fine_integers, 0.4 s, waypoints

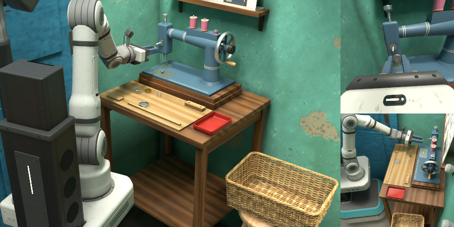R 644 39 160, 94 -34 -11, -34 -94 -1, 24. Base. Camera -974 -716 793, 82 34 -46, 39 -92 1
64380,3864,15959,21539,-3841,19314,2446,0,0,0

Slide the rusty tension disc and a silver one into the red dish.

60064,-3262,12437,24862,-6212,13849,1854,11,0,0
